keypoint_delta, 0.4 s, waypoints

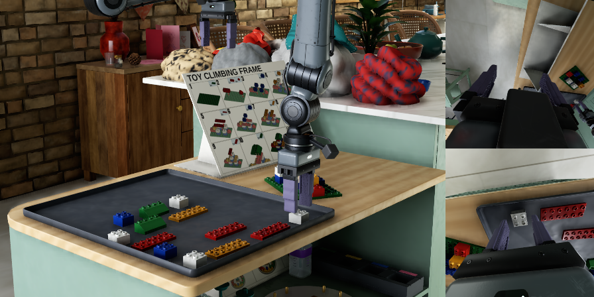R 161 495 1537, 0 100 0, -62 0 -78, 48. L -15 214 2214, 0 100 0, 74 0 -68, 94. Base. Camera 540, 0 24 97, 100 0 0

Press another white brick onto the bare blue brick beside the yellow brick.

R500518500 L500500500 B500500500
